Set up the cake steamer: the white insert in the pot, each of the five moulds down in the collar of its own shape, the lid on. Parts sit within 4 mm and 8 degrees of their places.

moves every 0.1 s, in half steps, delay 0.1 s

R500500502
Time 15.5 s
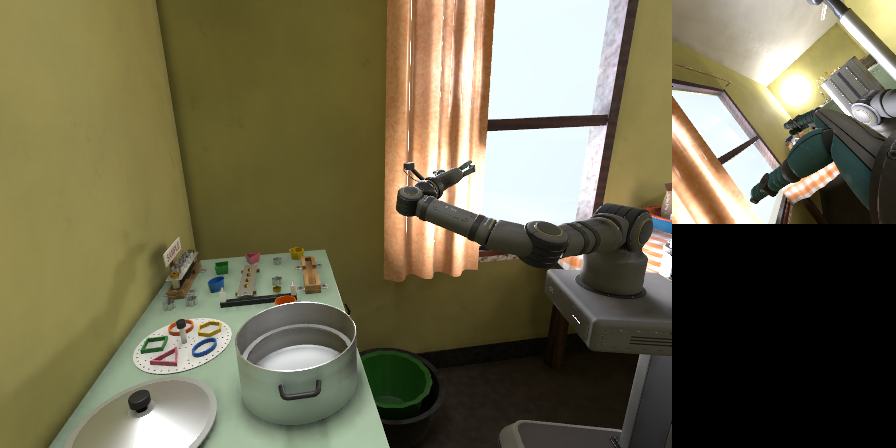C517 R580542513530490595591475468081t513490603i518589604m503590605e610575442

R500494502
R500482502e500482500
R500462502e500464500
R500446502e500450500
R500440502e500446502
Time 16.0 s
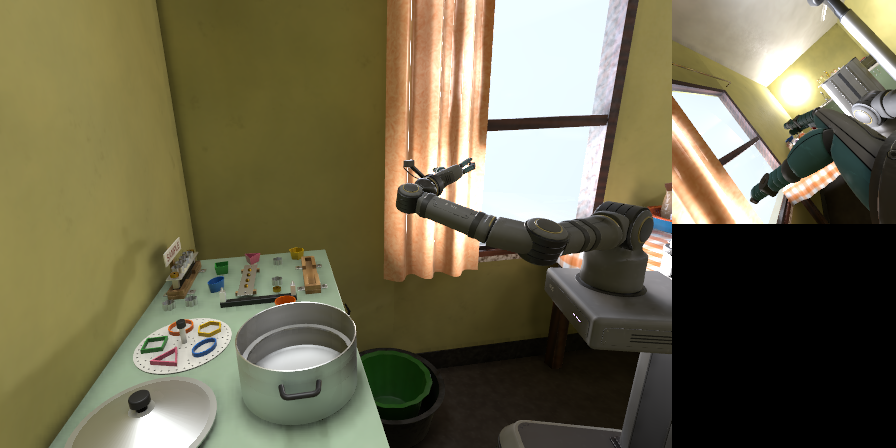C517 R580538513530490595591475468081t513490603i518589604m503590605e610570442

R500448502e500452500
R500454502e500454500
R500454502e500454498
R500452502e500452498
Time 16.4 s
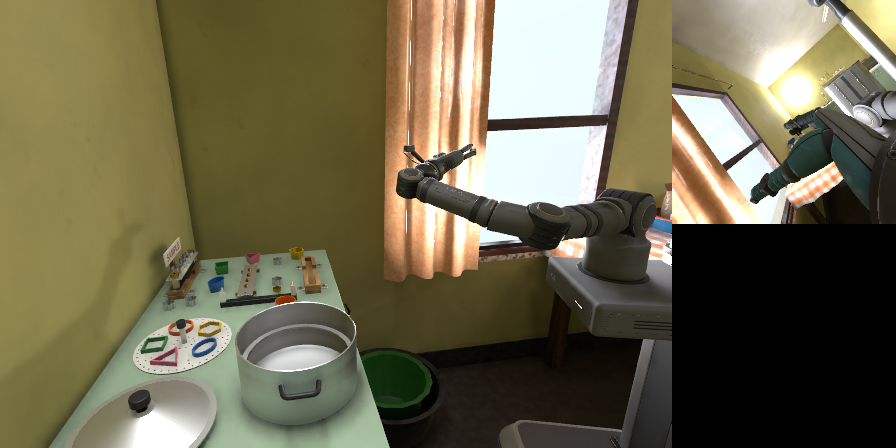C517 R580528513530490595591475468081t513490603i518589604m503590605e610561443

R502458502e500454498
R502472502e500466498
hold
hold
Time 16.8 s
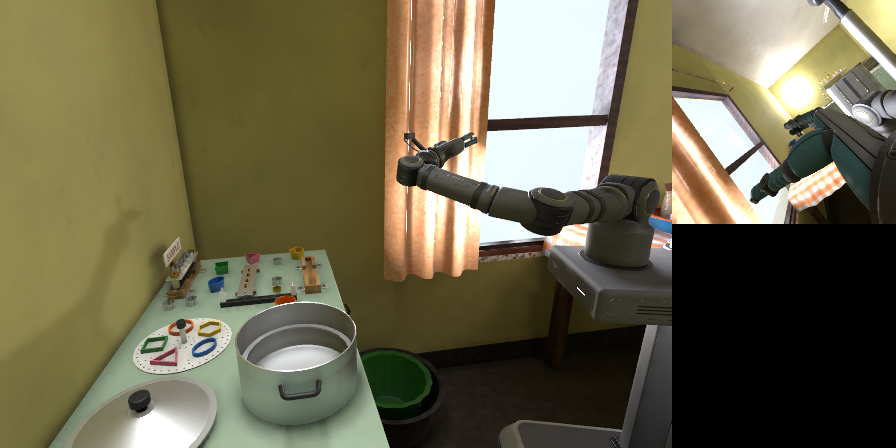C517 R581522513530490595591475468081t513490603i518589604m503590605e610555442

hold
R500498502
hold
hold
B503500501
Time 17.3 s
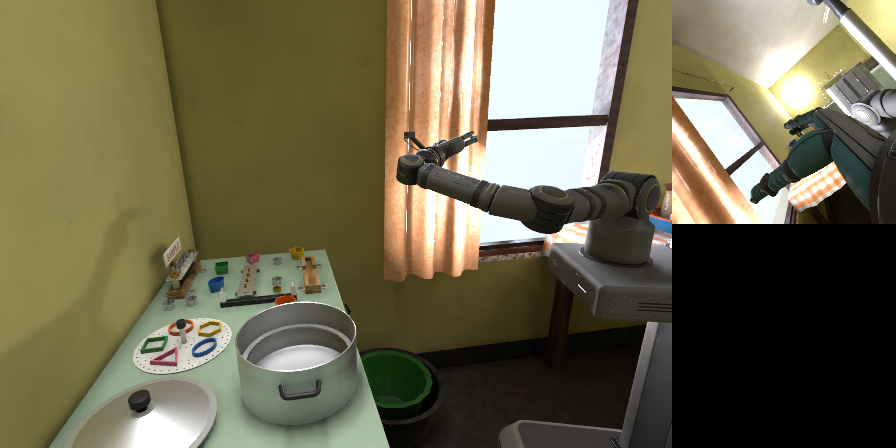C517 R580522513530490595591475468081t513490603i518589604m503590605e610555442

B509501503
B517501506
B526502509
B535503512
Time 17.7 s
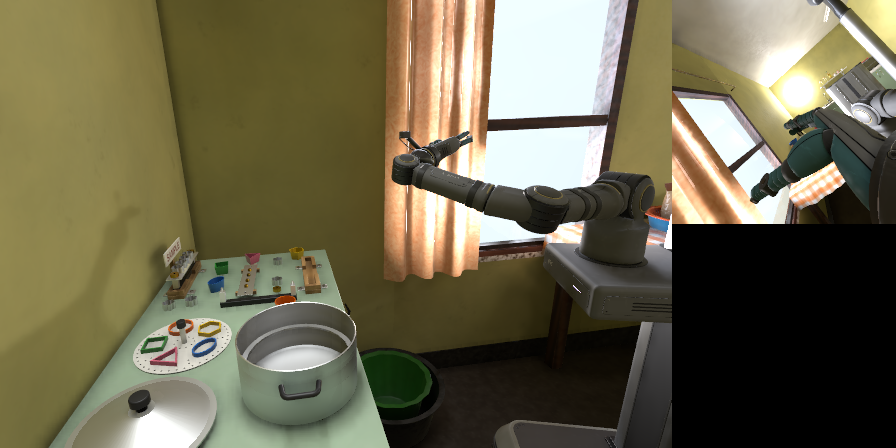C517 R574521512529490595592475470081t513490603i518589604m503590605e604555442

B542504515
B548504518
B554505520
B560505521
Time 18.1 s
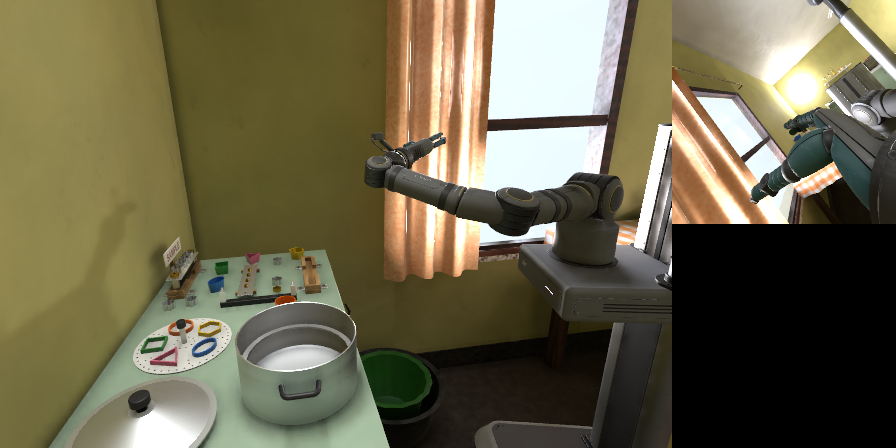C517 R551522508524490597593475474081t513490603i518589604m503590605e585555439

B565506522
B568506524
B570507525
B572507526
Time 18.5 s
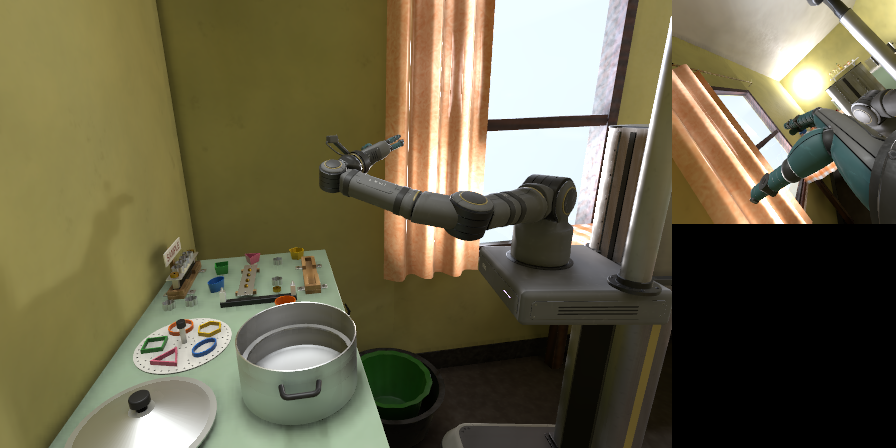C517 R520522501517490598595475481081t513490603i518589604m503590605e559555434

B573507526
B572506525
B570506525
B567506524
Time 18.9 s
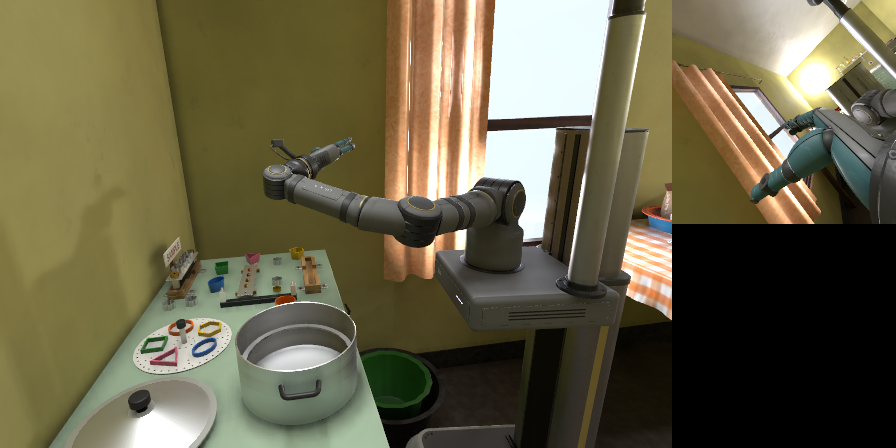C517 R486522490510490599596475488081t513490603i518589604m503590605e530555426

B563506523
B559506521
B554505519
B548504517
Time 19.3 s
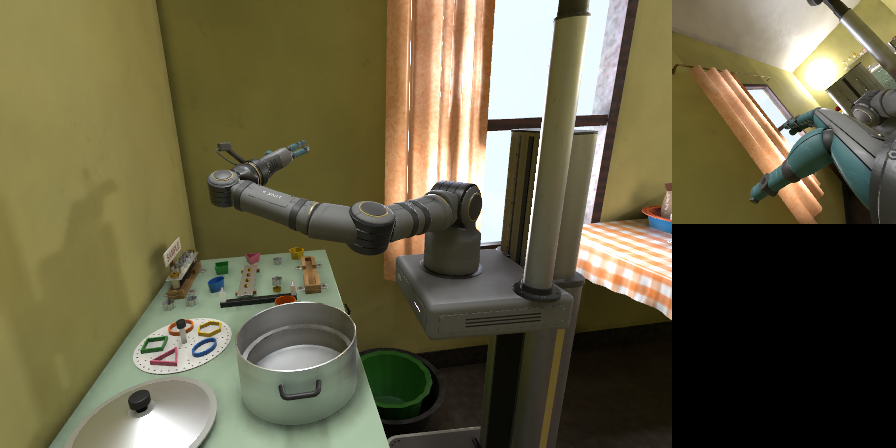C517 R460522479503490599597475494081t513490603i518589604m503590605e508555418

B541503515
B533503512
B525502509
R504498502 B516501506
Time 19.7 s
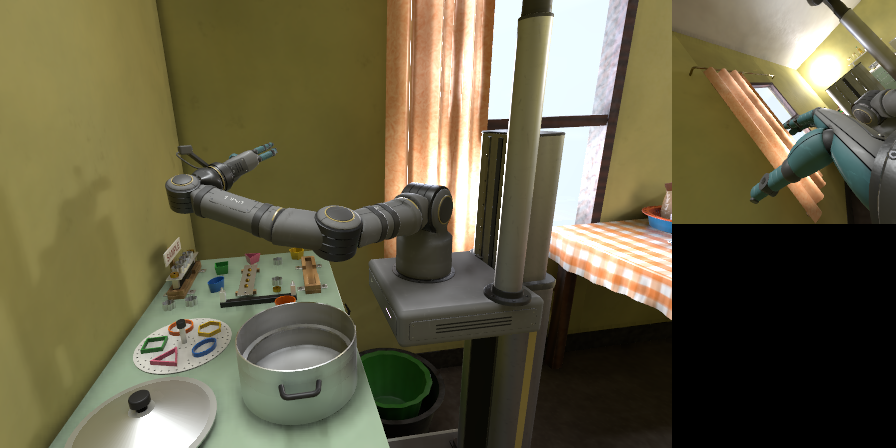C517 R444522471500490599597475498081t513490603i518589604m503590605e495555413

B508501503
hold
hold
hold
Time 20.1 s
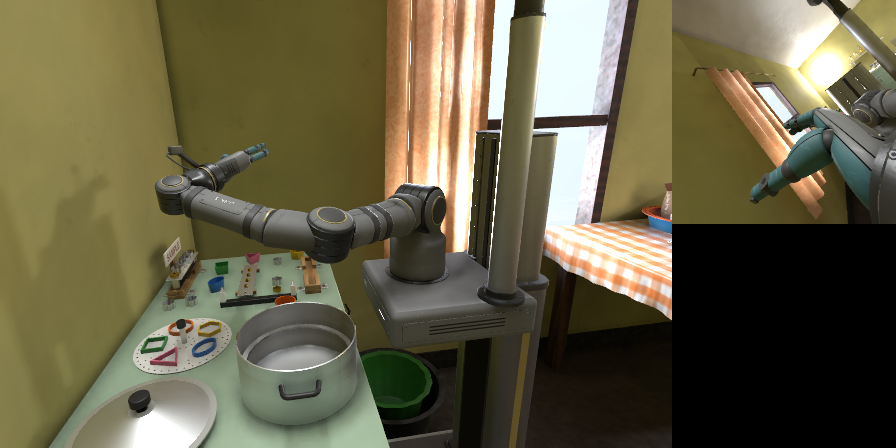C517 R443522470499490599597475498081t513490603i518589604m503590605e493555412

hold
hold
R500500502
R498508500494496496500
R492528499479486494500
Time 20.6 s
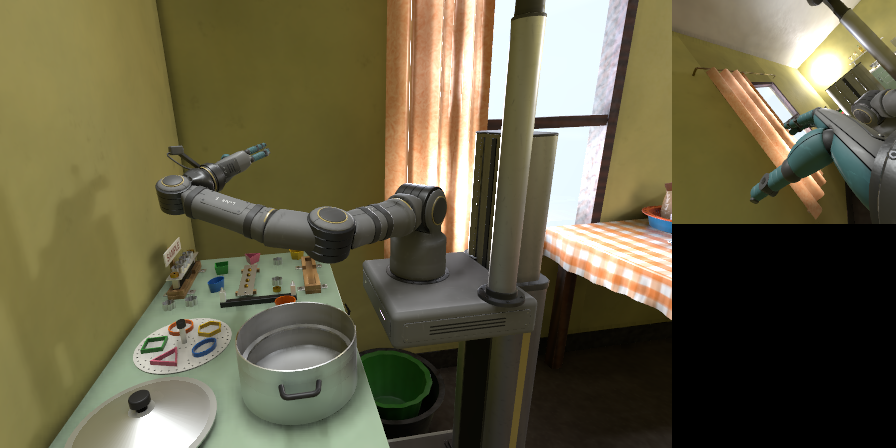C517 R443522470499490600597474499081t513490603i518589604m503590605e493555412

R485558491461472487500
R480590478444456480500
R475620460434442473500
R473644436427428470500
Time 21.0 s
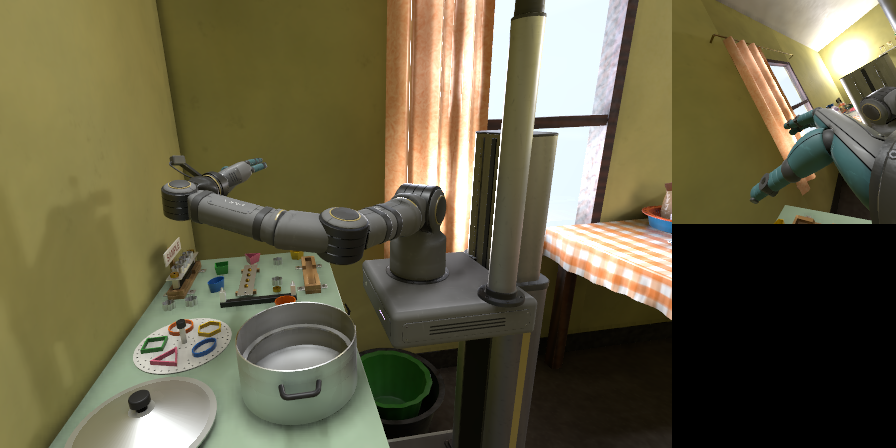C517 R439537467476520595590468529081t513490603i518589604m503590605e503553402

R475660412425418470500
R481658389430412476500
R492644376436414481500e630538449
R502622377447420488500
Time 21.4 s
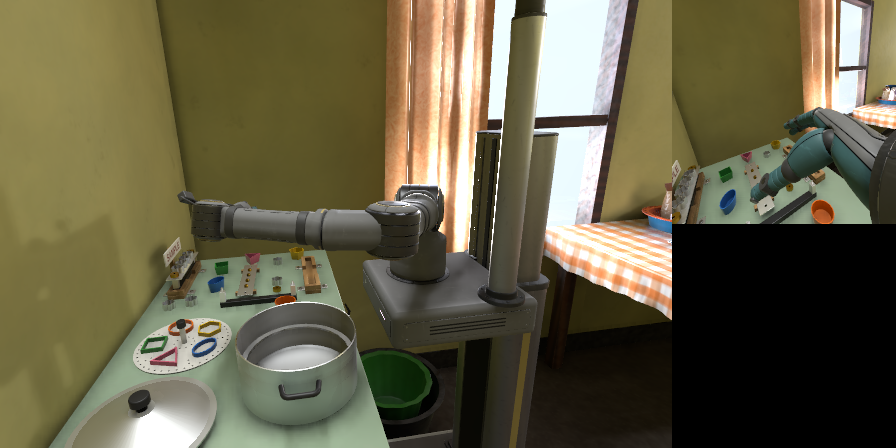C517 R434566448443561556556479580081t513490603i518589604m503590605e525549391

R509592387459428495500
R513564409468442501500
R515540437478460502500
R509522463486476503500
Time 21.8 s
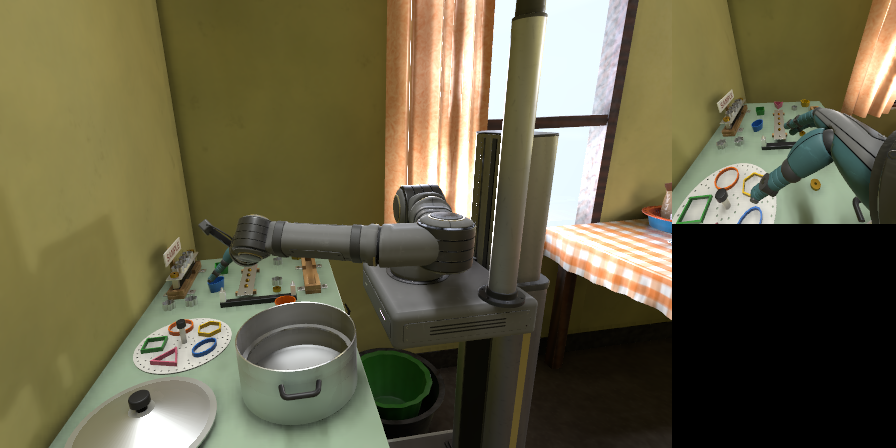C517 R436580429430569517522497598081t513490603i518589604m503590605e543551388

hold
hold
hold
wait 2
R498498504
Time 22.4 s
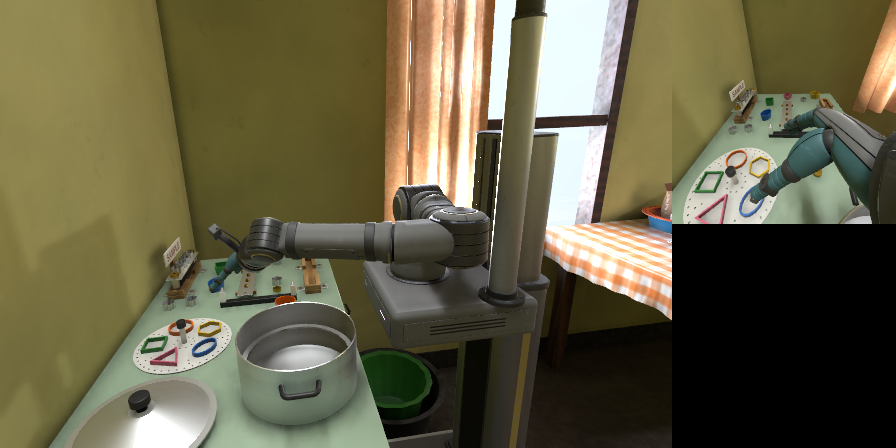C517 R436581427429569512517500599081t513490603i518589604m503590605e545550388

hold
R496498504
hold
hold
hold
R500500502
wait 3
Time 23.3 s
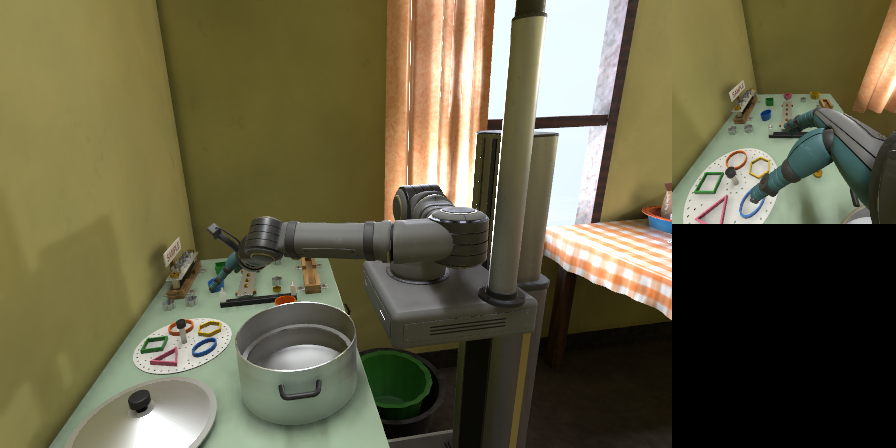C517 R436581427429569512517500599081t513490603i518589604m503590605e545550388

hold
R486514505t500501500i500499500m500499500
R471530508t500506501i500494501m500493500
R449552512t500512501i500489501m500488500
R433570513t500515501i500486501m500488500
R423582516t500512500i500488500m500488500
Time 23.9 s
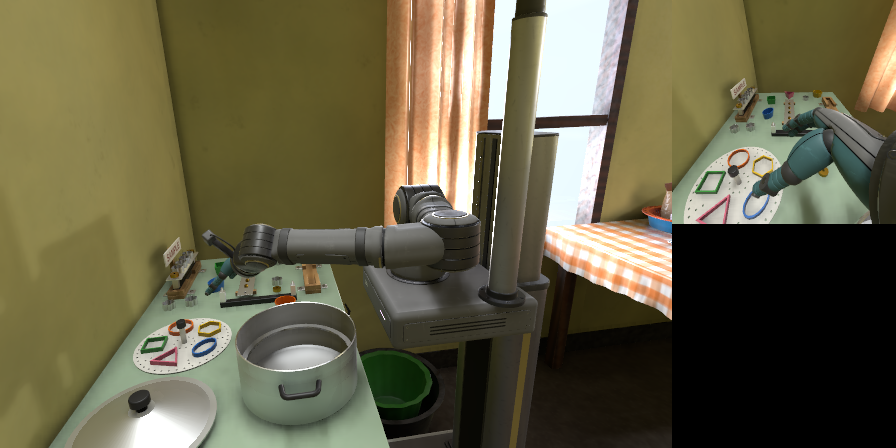C517 R430587428429569512517500599069t513498605i518580606m503581605e537554388

R419584517t500511500i500489500m500488500
R425580516t500502500i500501500m500498500
R431572514t500511499i500495499m500497499
R441560513t500502500i500498500m500497500
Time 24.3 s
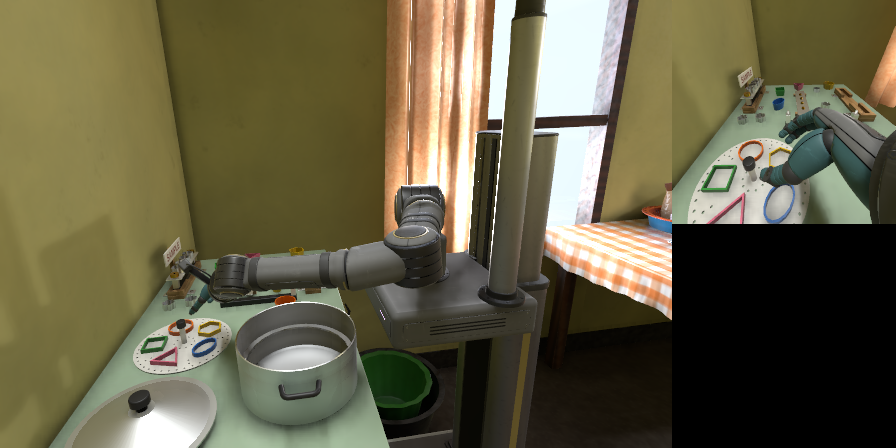C517 R417602430429569513517500598049t513509605i518571606m503571605e523561392

R451550510t500504500i500496500m500495500
R461538509t500499500i500499500m500498500
R468530507t501514498i500491499m500497499
R480518506t500501500i500498500m500498500
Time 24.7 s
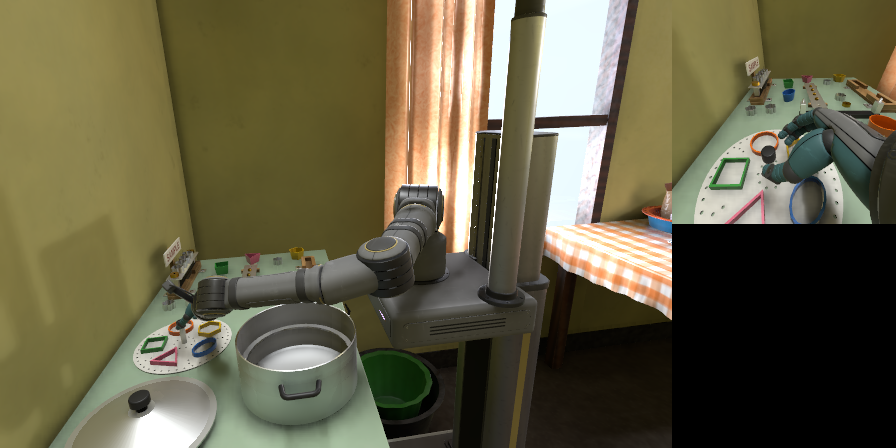C517 R408611432429569512517500599040t513514604i518566605m504567605e515566396

R490508503t500508499i500494499m500496500
Rt499494501i500502501m500499501
R498500502i500502500
Rm500501500
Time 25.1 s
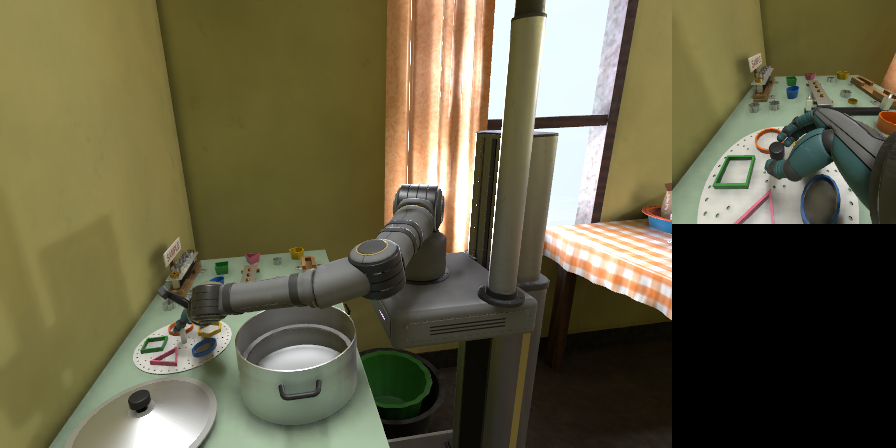C517 R406612432429569512517500599033t513518604i518562605m504564605e514566396

hold
Ri500501500
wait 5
R500500500
hold
hold
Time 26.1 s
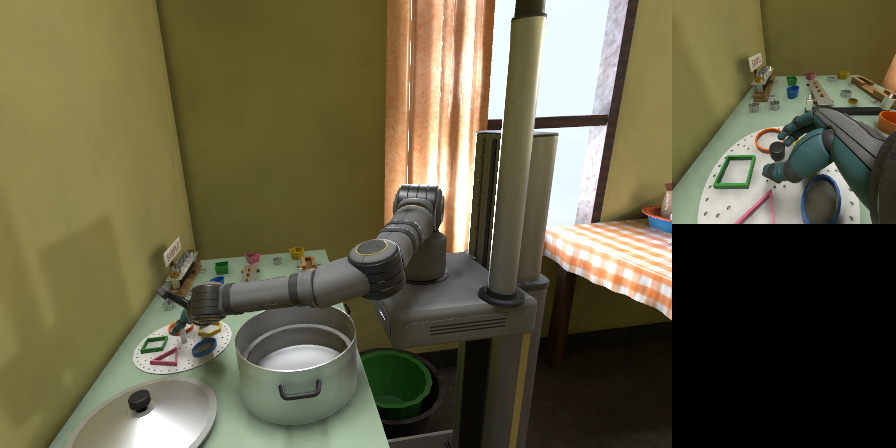C517 R406612432429569512517500599038t512514605i518565605m504564605e514566396

R500498502
hold
Rt501504500i500498500m500498500
R500500502t501510500i500492500m500492500
Rt500513499i500488500m500488500
Rt500511499i500488500m500489500
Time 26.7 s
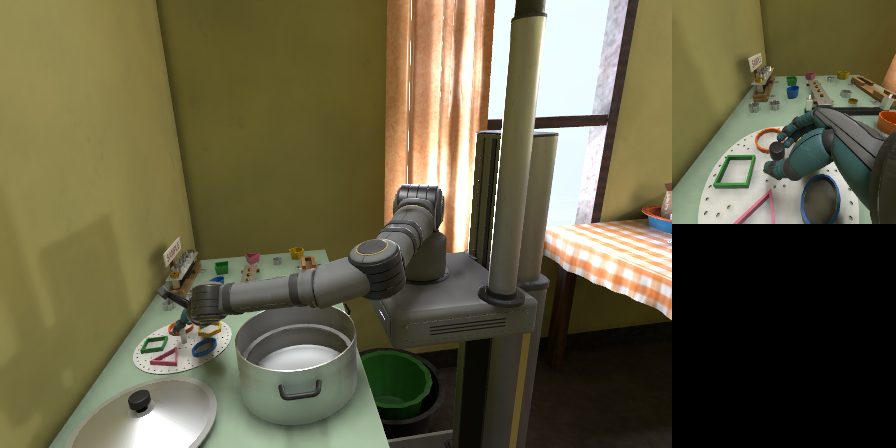C517 R406612432429569512517500599023t513522605i518557605m504557605e514566396

Rt500504499i500498500m500499500
Rt501506498i500498499m500501499
Rt501511496i500495497m500500498
Ri499493498m500498499
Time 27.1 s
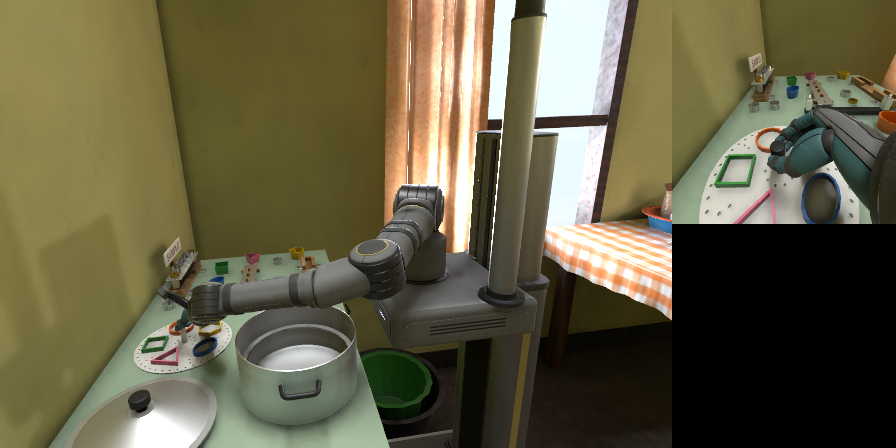C517 R406612432429569512517500599015t513527603i518555605m504555604e514566396

R500494502t501510497i499492497m500496499
R500476502t501509498
R502454500500502500500
R508426497500506500500i500493498m500498499
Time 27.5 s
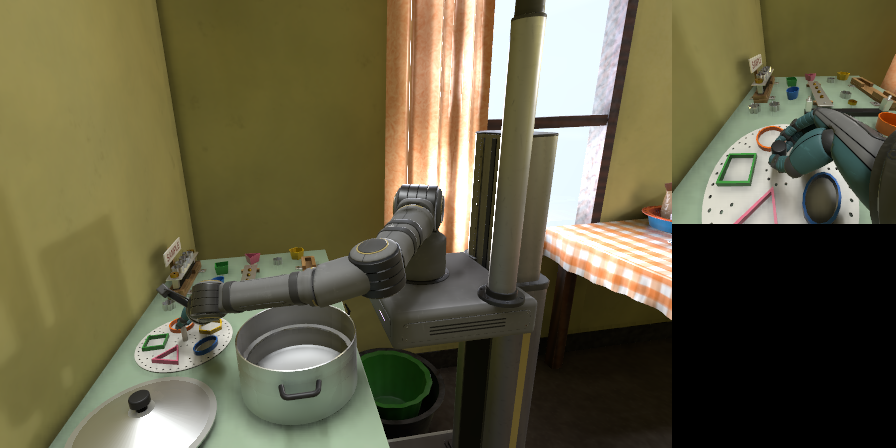C517 R406609432429569512517500599014t512527604i517554604m503553604e514564396

R515404493500508500500e511462489
R529396488500510500500t502511496i500493498m500498499
R542398479500510500500
R560412473500510500500
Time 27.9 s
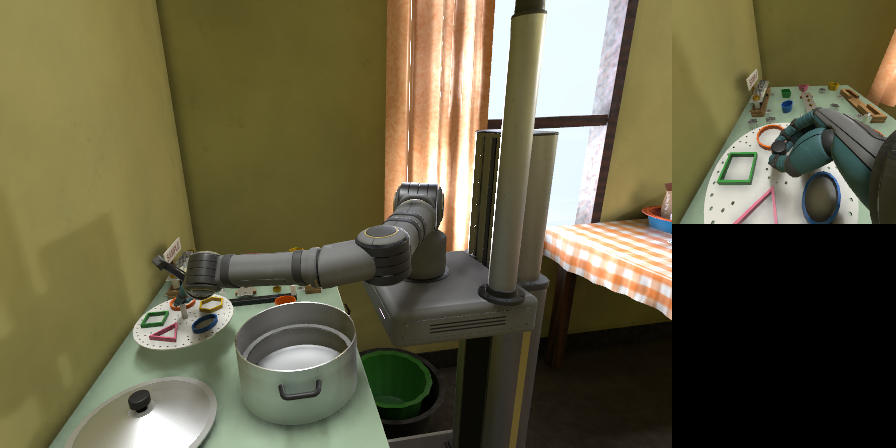C517 R411592430430569516522500597013t512528603i518554604m503554604e518557393

R572422466500512500500
R583438461500512500500
R591452457500514500500
R597466454500514500500
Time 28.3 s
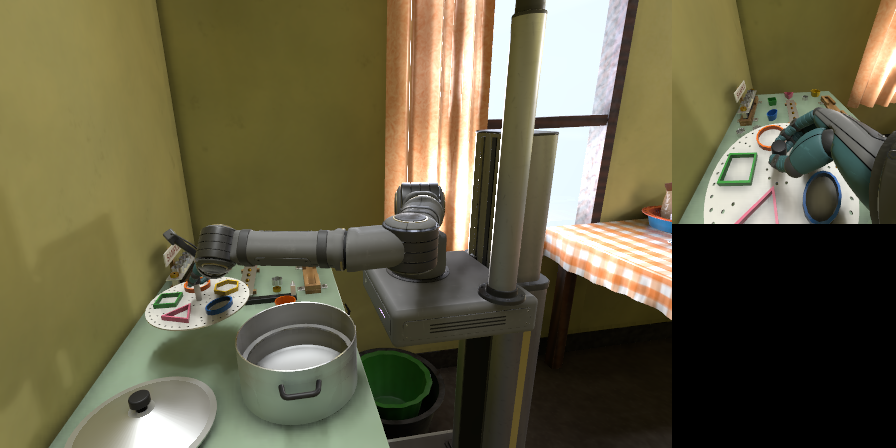C517 R425580423431569521529500596013t512528603i518554605m503554604e530552389

R598476452500514500500
R600484452502512500500
R600488450502512498500e574510498
R600492452500514498500
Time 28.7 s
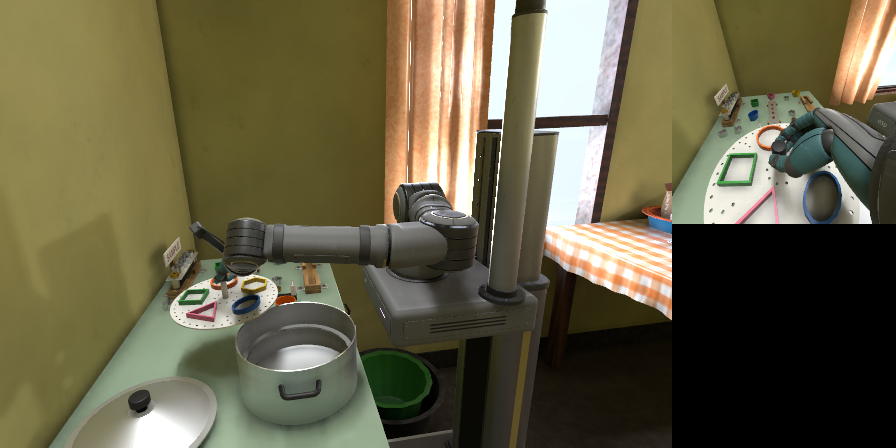C517 R443577414433569526536500593013t512528603i518554605m503554604e544552388

R600494452500514500500
R600494450500514500500
R602498450500512500500
R600502450500512498500
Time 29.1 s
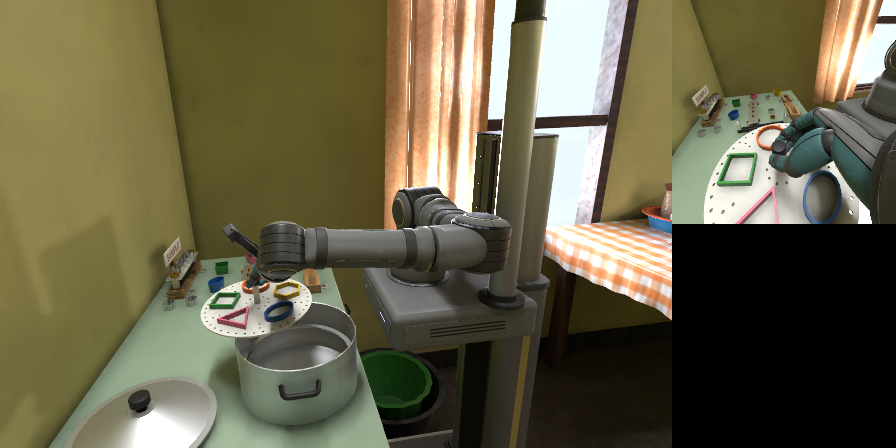C517 R461576406435569531543500590013t512528603i518554605m503554604e557553389

R597506454500510498500
R575514464502508500500
R552520476502506500500
R525518488
